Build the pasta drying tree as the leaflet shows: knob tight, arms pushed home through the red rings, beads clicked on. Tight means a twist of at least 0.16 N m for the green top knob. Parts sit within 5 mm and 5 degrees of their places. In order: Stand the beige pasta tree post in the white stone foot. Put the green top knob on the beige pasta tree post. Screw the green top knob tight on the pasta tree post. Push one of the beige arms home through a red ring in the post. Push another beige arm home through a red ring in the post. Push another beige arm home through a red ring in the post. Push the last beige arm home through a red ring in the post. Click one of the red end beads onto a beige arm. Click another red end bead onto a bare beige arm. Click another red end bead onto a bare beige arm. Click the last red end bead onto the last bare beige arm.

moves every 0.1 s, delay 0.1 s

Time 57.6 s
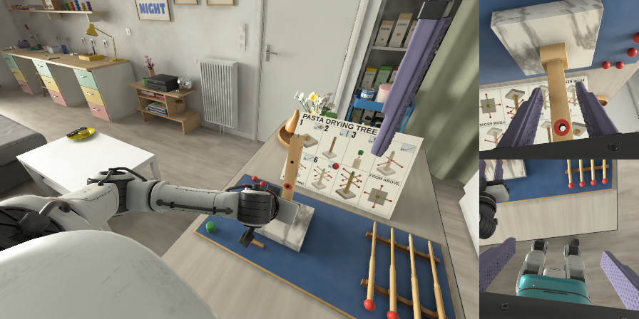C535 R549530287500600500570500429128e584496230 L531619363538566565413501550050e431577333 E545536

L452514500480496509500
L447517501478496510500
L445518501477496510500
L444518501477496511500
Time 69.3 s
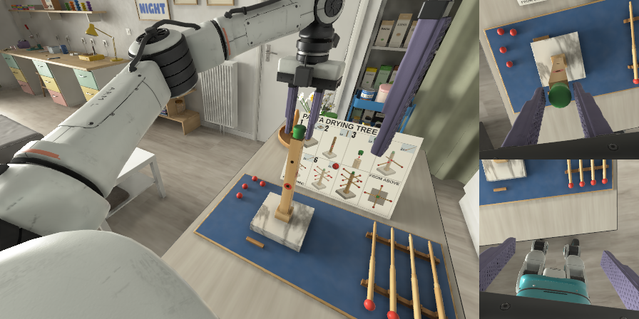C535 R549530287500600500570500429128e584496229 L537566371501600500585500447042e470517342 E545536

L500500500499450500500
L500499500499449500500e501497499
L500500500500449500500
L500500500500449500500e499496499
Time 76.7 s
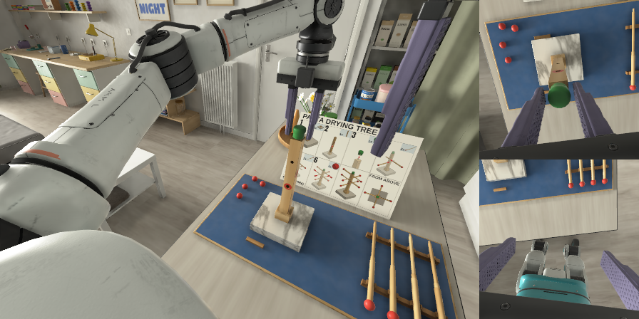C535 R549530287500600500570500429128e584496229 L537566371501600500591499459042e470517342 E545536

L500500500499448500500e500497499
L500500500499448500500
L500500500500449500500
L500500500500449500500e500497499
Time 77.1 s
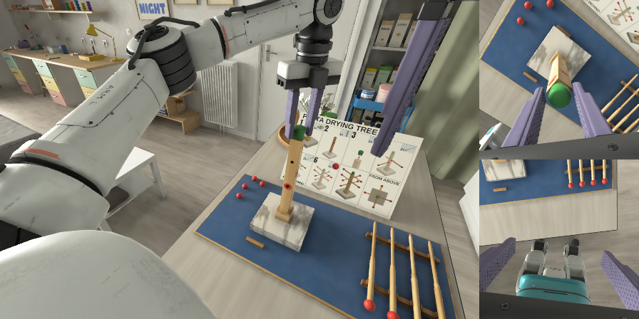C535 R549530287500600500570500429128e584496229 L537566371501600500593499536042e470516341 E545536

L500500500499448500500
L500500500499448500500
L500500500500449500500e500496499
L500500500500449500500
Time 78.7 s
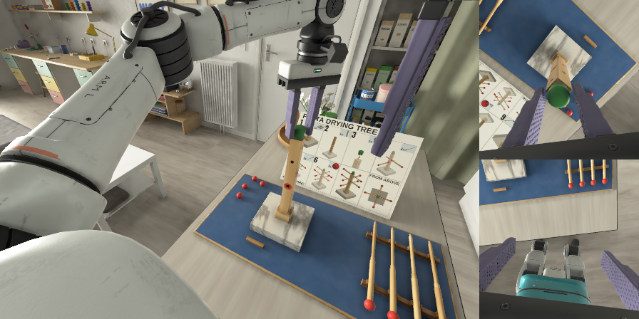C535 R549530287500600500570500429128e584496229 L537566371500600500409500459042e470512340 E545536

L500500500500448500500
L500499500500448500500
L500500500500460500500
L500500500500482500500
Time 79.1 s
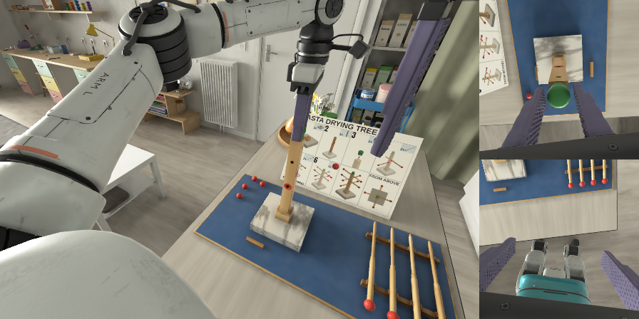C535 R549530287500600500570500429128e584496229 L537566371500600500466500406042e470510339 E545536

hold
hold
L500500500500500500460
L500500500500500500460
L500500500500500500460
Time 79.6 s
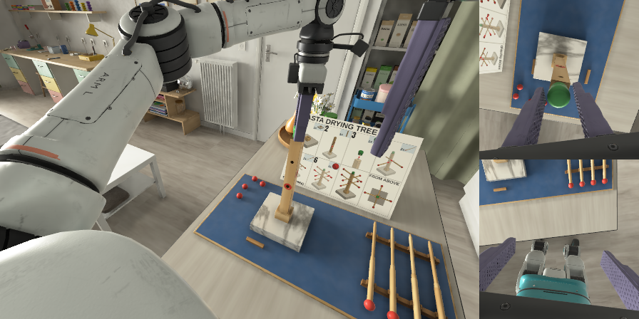C535 R549530287500600500570500429128e584496229 L537566371500600500482500402042e470510339 E545536

L500500500500500500460
hold
hold
L500500500500512500500
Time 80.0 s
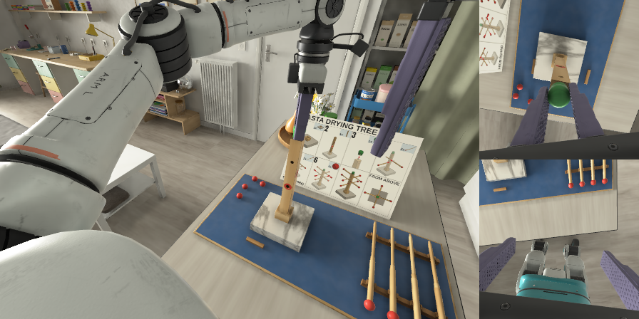C535 R549530287500600500570500429128e584496229 L537566371500600500482500402030e470510339 E545536

L500500500500533500500e499500500
L500500500500547500500
L500500500500551500500
L500500500500552500500e500504501
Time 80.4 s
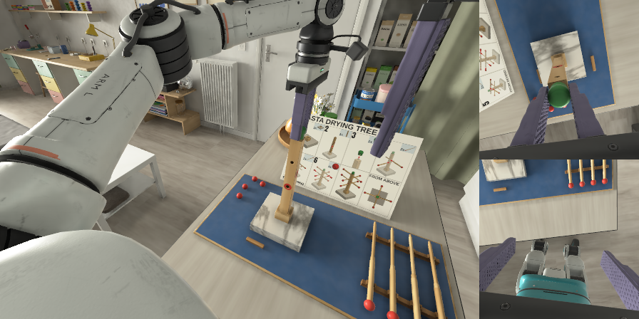C535 R549530287500600500570500429128e584496229 L537566371500600500434500425030e470511340 E545536

L500500500500552500500
L500500500500551500500e499502500
L500500500500551500500
L500500500500552500500
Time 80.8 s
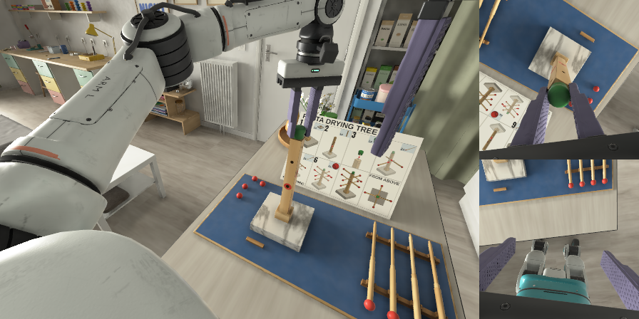C535 R549530287500600500570500429128e584496229 L537566371500600500400500494030e470512340 E545536

L500500500500552500500e498502500
L500500500500552500500
L500501500501552500500
L500501500501551500500
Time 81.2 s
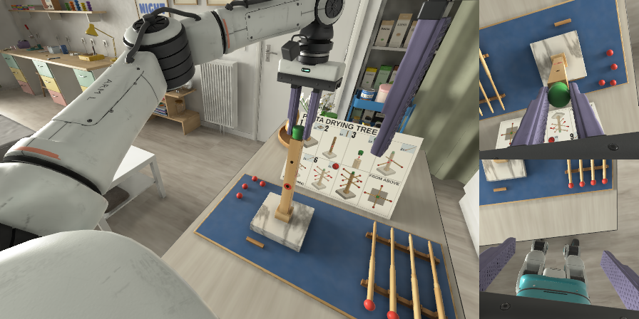C535 R549530287500600500570500429128e584496229 L537566371500600500427500568030e470513341 E545536

L500501500500551500500e500501500
L500501500500552500500
L500501500500552500500
L500501500500552500500
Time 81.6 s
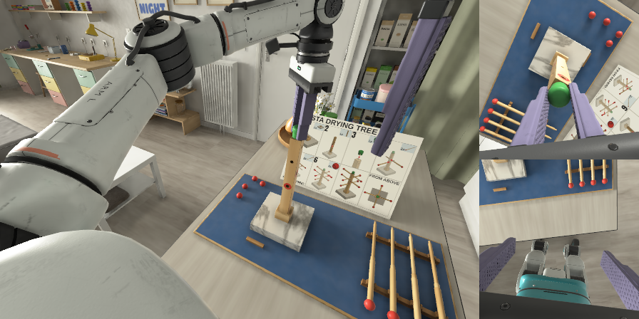C535 R549530287500600500570500429128e584496229 L537566371501600500497500600030e470514341 E545536

L500501500501552500500e500500501
L500501500501551500500
L500501501501551500500
L500501501500552500500
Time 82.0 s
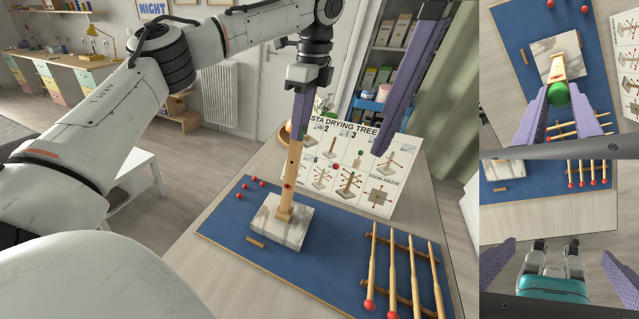C535 R549530287500600500570500429128e584496230 L537566371500600500570500572030e470516341 E545536

L500501501500552500500e500500500
L500501500501552500500
L500501500501552500500
L500501500500551500500
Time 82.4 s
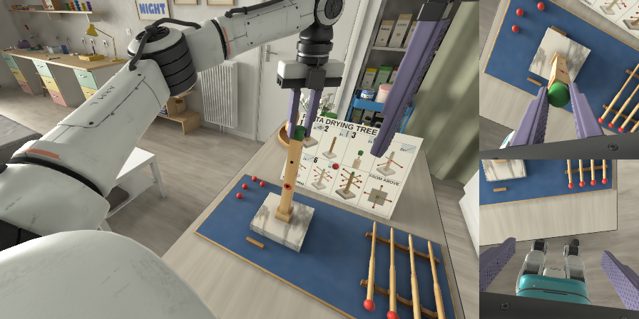C535 R549530287500600500570500429128e584496229 L537566371500600500600500500030e470517342 E545536

L500501501500551500500e500501500
L500501500500540500500
L500501500500519500500
hold
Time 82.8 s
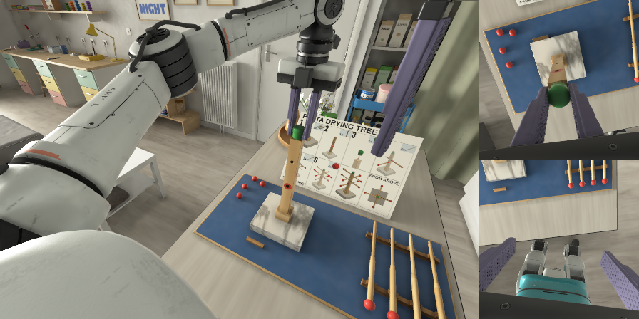C535 R549530287500600500570500429128e584496229 L537566371500600500580500439030e470517342 E545536

hold
L500501500500500500514
L500501500500500500512
hold
hold
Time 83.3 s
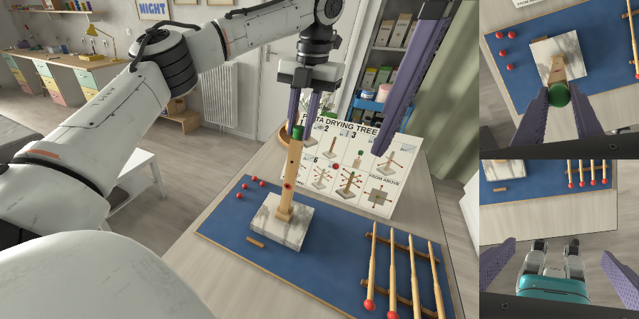C535 R549530287500600500570500429128e584496229 L537566371500600500579500438042e470518342 E545536

L501500500500496500500
L501499500500478500500
L500499500500458500500
L500500500500450500500e498496499
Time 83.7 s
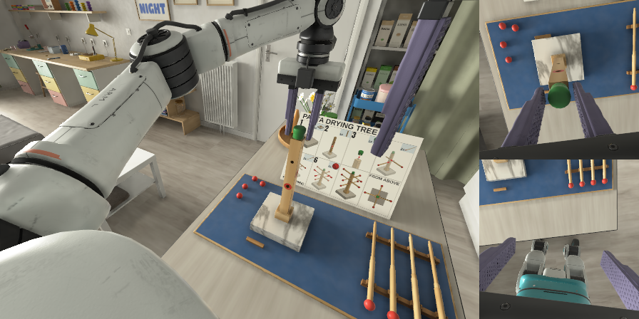C535 R549530287500600500570500429128e584496229 L537566371500600500591500459042e471518342 E545536

L500500500500449500500
L500499500500448500500
L500500500500448499500e498498500
L500500500500448500500
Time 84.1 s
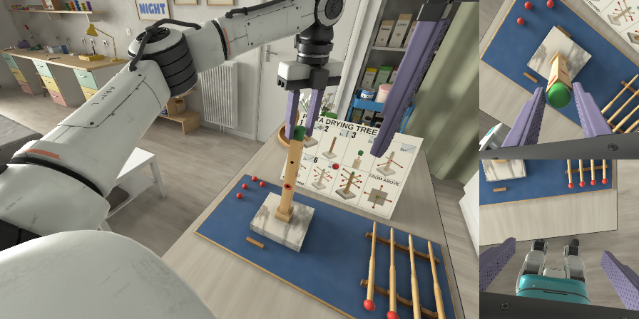C535 R549530287500600500570500429128e584496229 L537566371500600500593500536042e470517342 E545536

L500500500499449500500
L500500500499449500500e500497499
L500500500500448500500
L500500500500448500500
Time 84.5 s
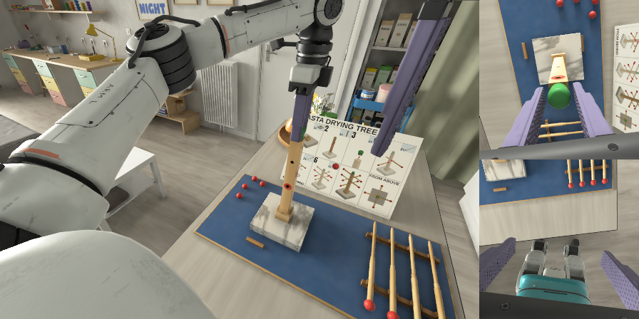C535 R549530287500600500570500429128e584496229 L537566371500600500539500592042e470516341 E545536

L500500500500449500500e499497499
L500500500499449500500
L500500500499448500500
L500500500500448500500e498496498
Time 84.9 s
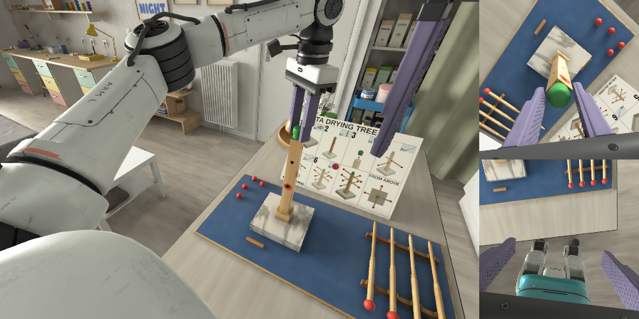C535 R549530287500600500570500429128e584496229 L537567371501600500461500592042e470515341 E545536

L500500500500449500500
L500499500500449500500
L500500500499448500500e500497499
L500500500499448500500
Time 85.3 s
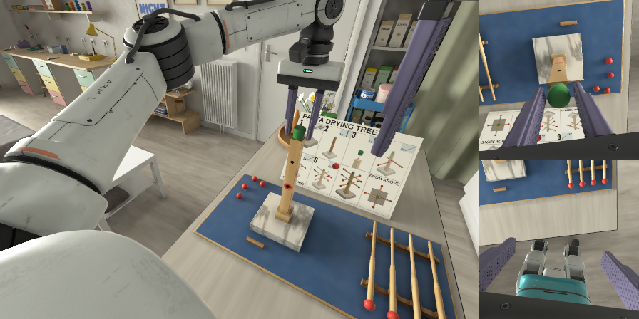C535 R549530287500600500570500429128e584496229 L537566371500600500407500537042e470514341 E545536

L500500500500448500500
L500500500500449500500e499496498
L500500500500449499500
L500500500500448499500
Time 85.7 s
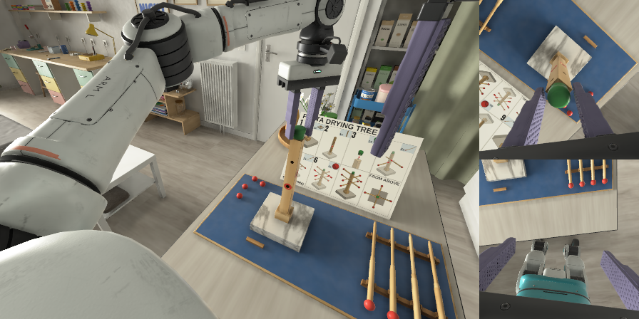C535 R549530287500600500570500429128e584496229 L537566371500600500409500459042e470512340 E545536

L499500500499448500500e500497499
L500500500499449500500
L501500500500452500500
L500500500500470500500e499496498
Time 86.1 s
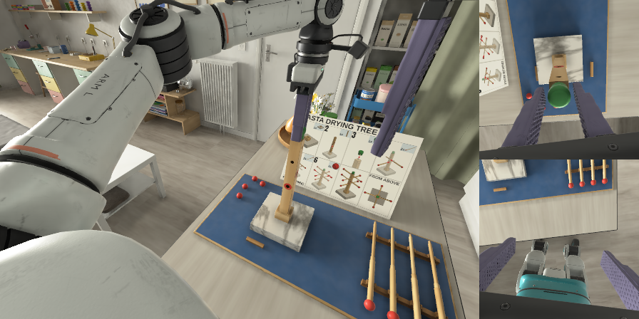C535 R549530287500600500570500429128e584496229 L537566371501600500465500406042e470511340 E545536

hold
hold
L500500500500500500460
L500500500500500500460
L500500500500500500460
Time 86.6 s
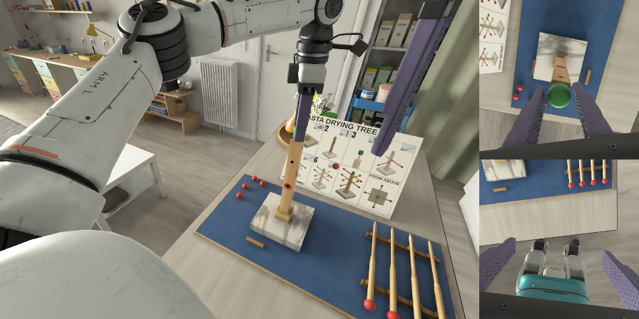C535 R549530287500600500570500429128e584496229 L537566371501600500482500402042e470510339 E545536

L500500500500500500461
hold
hold
L500500500500504500500
L500500500500523500500
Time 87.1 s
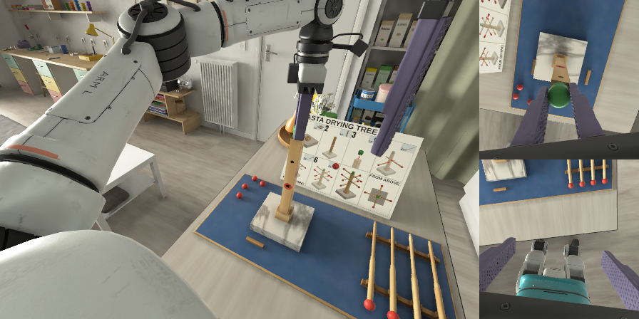C535 R549530287500600500570500429128e584496229 L537566371501600500482500402030e470510339 E545536

L500500500500542500500
L500500500500550500500e500502501
L500500500500551500500
L500500500501551500500
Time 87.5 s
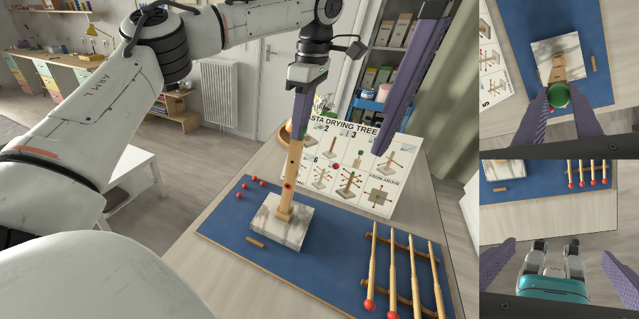C535 R549530287500600500570500429128e584496229 L537566371501600500434500425030e470511340 E545536

L500500500501552500500
L500500500500552500500e500502500
L500501500500552500500
L500501500501552500500
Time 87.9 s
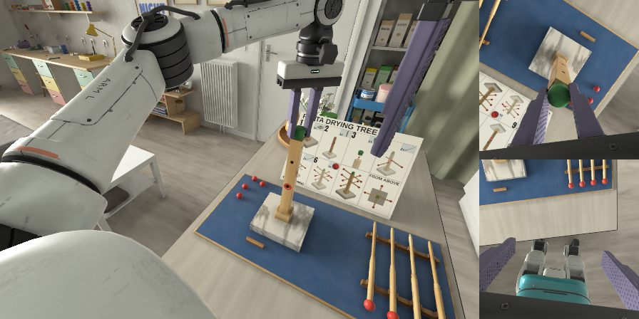C535 R549530287500600500570500429128e584496229 L537566371501600500400501495030e470513340 E545536

L500501500501551500500e499502501
L500501500500551500500
L500501500500552500500
L500501500500552500500e500502501
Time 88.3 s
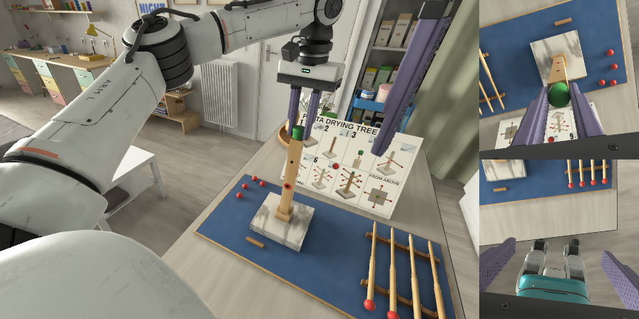C535 R549530287500600500570500429128e584496229 L537566371501600500426500568030e470514341 E545536

L500501500500552500500
L500501500501552500500
L500501500501551500500e499500500
L500501501500551500500
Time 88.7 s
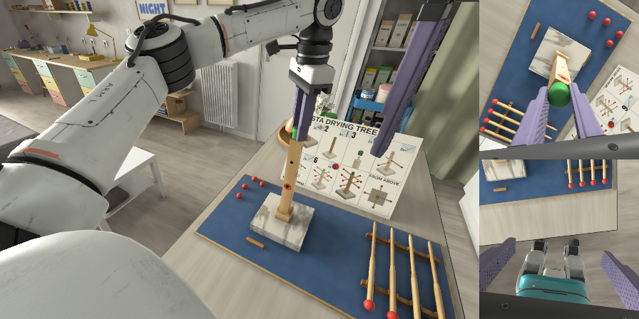C535 R549530287500600500570500429128e584496229 L537567371501600500498500600030e470516341 E545536

L500501501501552500500
L500501500501552500500
L500501500501551500500
L500501501501551500500e499500500
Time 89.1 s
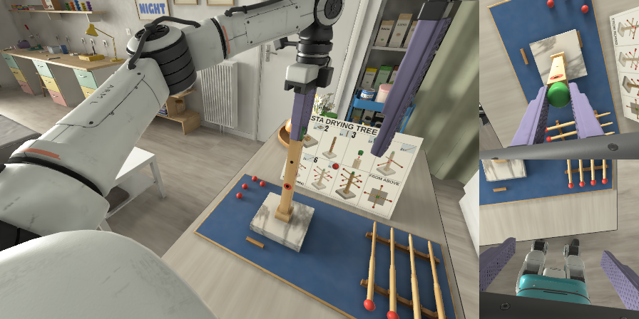C535 R549530287500600500570500429128e584496229 L537566371500600500570500572030e470516342 E545536

L500501501501552500500
L500501501500552500500
L500501501500552499500
L501501500500552499500e497500500
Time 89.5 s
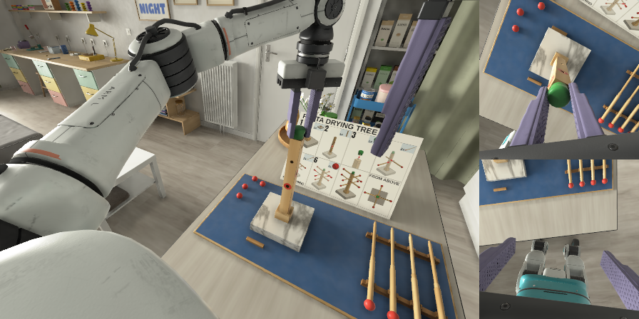C535 R549530287500600500570500429128e584496229 L537566371500600500600500500030e471517342 E545536

L501501500500548500500
L501501500500529500500
L500501500500510499500
hold
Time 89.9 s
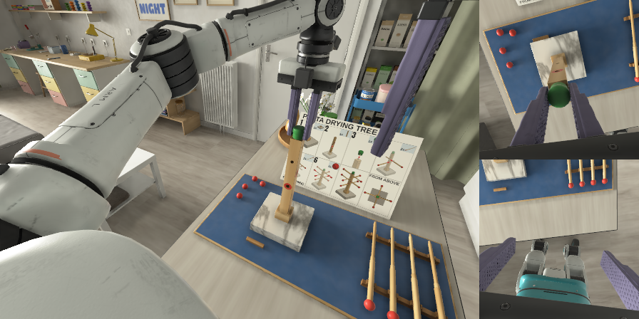C535 R549530287500600500570500429128e584496229 L537566371500600500580500440030e471518342 E545536

hold
L501501500500499500514
L501501500500500500512
hold
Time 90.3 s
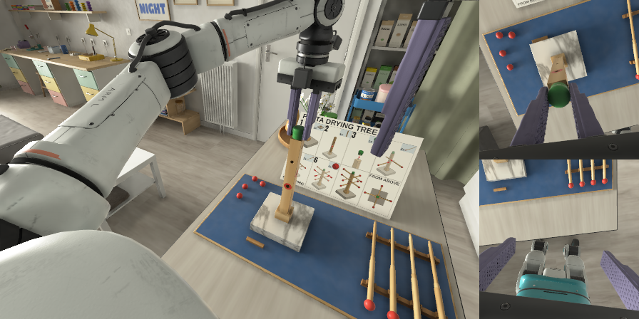C535 R549530287500600500570500429128e584496229 L537566371500600500579500439030e470518342 E545536

hold
L500500500500496500500
L500499500500477500500
L500499500500458500500
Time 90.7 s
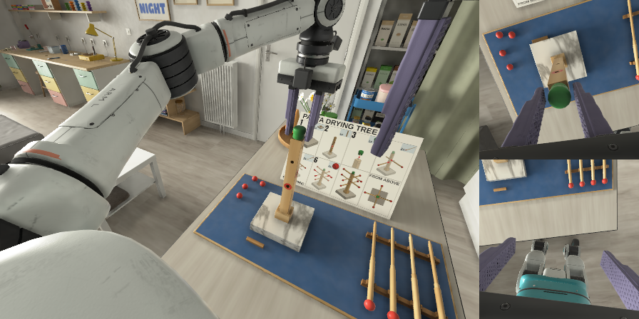C535 R549530287500600500570500429128e584496229 L537567371500600500580500440042e470518342 E545536

L500500500499450499500e499497500
L500500500499449499500
L500500500500448500500
L500500500500448500500e501497500
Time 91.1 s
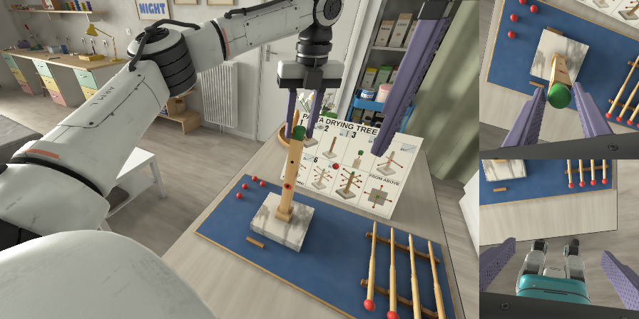C535 R549530287500600500570500429128e584496229 L537567371501600500600499507042e470517342 E545536

L500500500500449500500
L500499500500449500500
L500500500499448500500e501496499
L500500500499448500500
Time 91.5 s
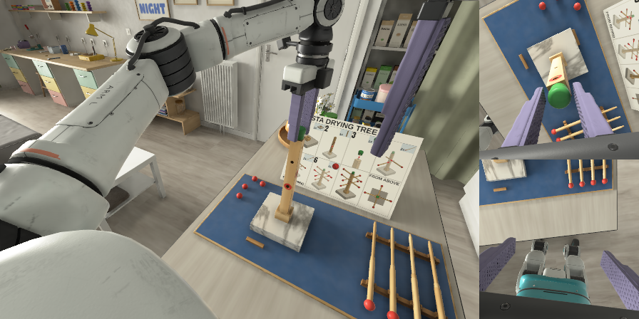C535 R549530287500600500570500429128e584496229 L537567371501600501565499576042e470517342 E545536

L500500500500449500500
L500500500500449500500
L500500500499448500500e500496498
L500500500499448500500
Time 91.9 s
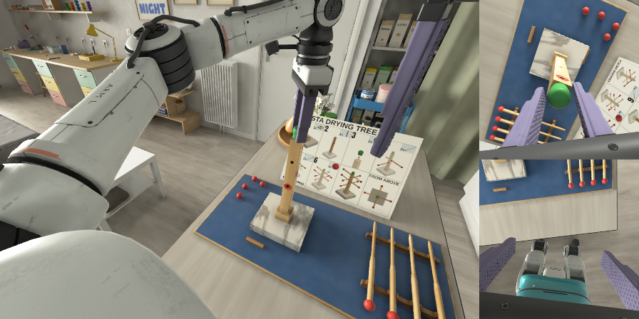C535 R549530287500600500570500429128e584496229 L537567371501600501490499600042e470516341 E545536

L500500500500448500500
L500500500500449500500e499496499
L500500500499449500500
L500500500499448500500
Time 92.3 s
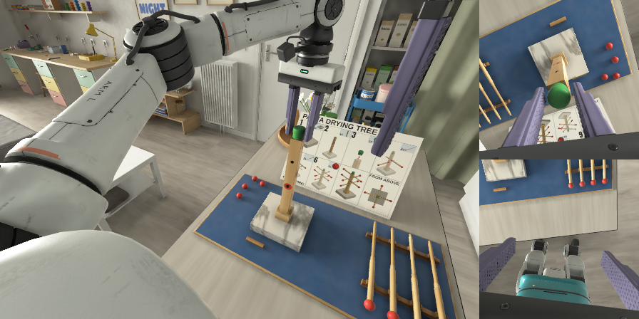C535 R549530287500600500570500429128e584496229 L537567371500600501422500562042e470514341 E545536

L500501500500448500500e499497499
L500500500500449500500
L500499500500449499500
L500500500500448500500e499496498
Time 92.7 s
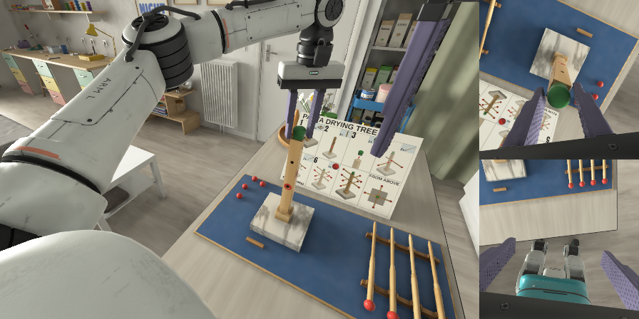C535 R549530287500600500570500429128e584496229 L537567371500600500401500488042e470513340 E545536

L500500500499448500500
L500500500499449500500
L499500500500449500500e499495498
L500500500500452500500
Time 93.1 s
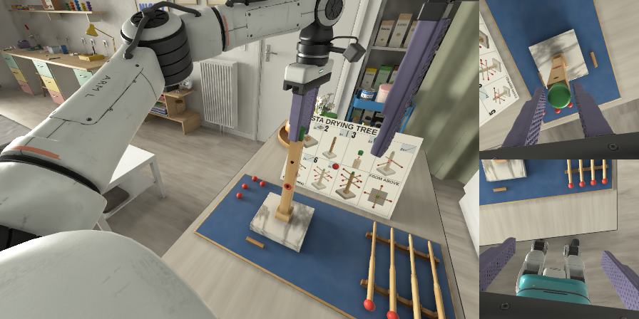C535 R549530287500600500570500429128e584496229 L537567371500600500440500420042e470512340 E545536

L501499500500470499500
L500500500
L499500500500499500500
L500500500500500500460
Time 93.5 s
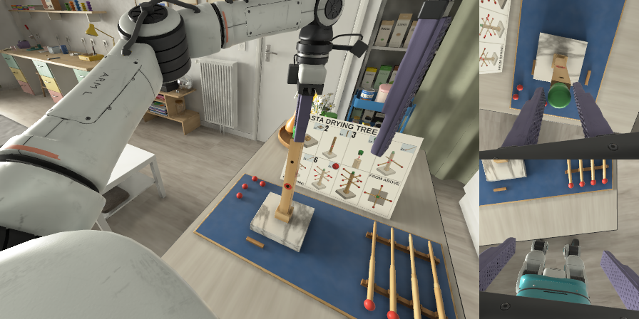C535 R549530287500600500570500429128e584496229 L537567371501600500482500402042e470510339 E545536

L500500500500500500460
L500500500500501500460
hold
L500500500500500500469
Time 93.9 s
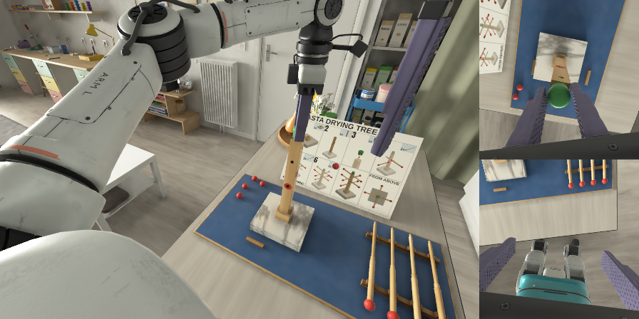C535 R549530287500600500570500429128e584496229 L537566371501600500482500402031e470510339 E545536

hold
L500500500500503500500
L500500500500521500500
L500500500500539500500
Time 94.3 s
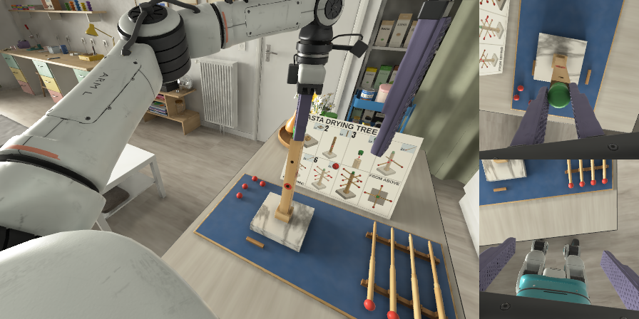C535 R549530287500600500570500429128e584496229 L537566371501600500475500403030e470510339 E545536

L500501500500547500500e501502501
L500501500501548500500
L500501500501548500500
L500501500500548500500e500502501
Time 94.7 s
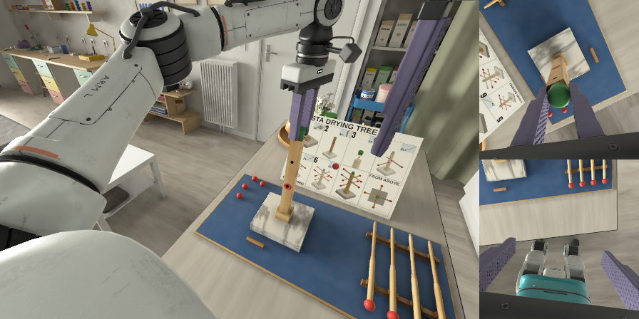C535 R549530287500600500570500429128e584496229 L537567371501600500418501443030e470512340 E545536

L500501500500548500500
L500501500501548500500
L500501500501548500500
L500501500500548500500e501501500
